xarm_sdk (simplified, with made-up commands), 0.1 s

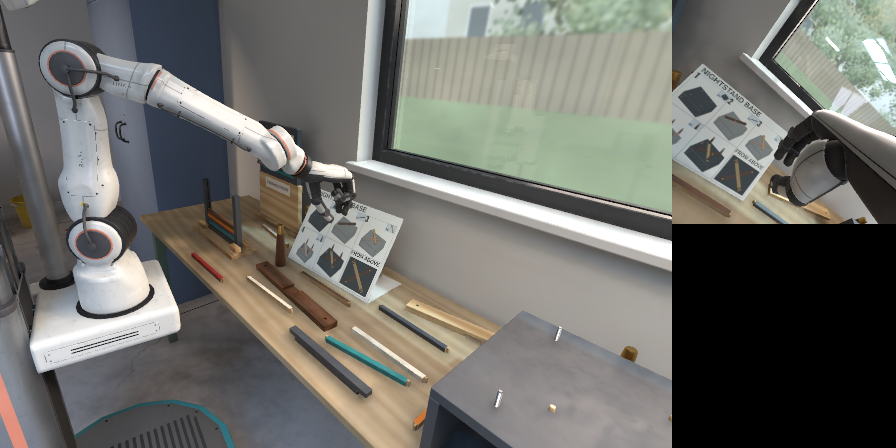R 633 -108 1083, 32 -3 -95, 94 18 31, 26, tips 21 43 177, 34 90 178, 9 90 178, -14 57 94, -30 56 84. Base. Camera 71 -948 1461, 52 77 -38, 84 -54 5
arm.set_servo_cartesian([633.4, -107.5, 1082.9, 162.1, 5.0, 99.0])
arm.set_gripper_position(161)
arm.move_thumb(21.2, 42.8, 176.6)
arm.move_index(33.8, 89.6, 178.0)
arm.move_middle(8.9, 90.1, 177.9)
arm.move_ring(-13.8, 56.7, 93.9)
arm.move_little(-30.5, 55.5, 84.0)
base.move(0.0, 0.0, 0.0)

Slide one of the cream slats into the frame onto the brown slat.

arm.set_servo_cartesian([636.5, -152.2, 1050.9, 162.3, 6.4, 98.5])
arm.set_gripper_position(160)
arm.move_thumb(20.5, 42.6, 176.6)
arm.move_index(33.8, 90.1, 177.7)
arm.move_middle(9.1, 89.5, 178.1)
arm.move_ring(-13.9, 57.2, 93.4)
arm.move_little(-30.2, 55.6, 84.2)
base.move(0.1, 0.1, 0.0)
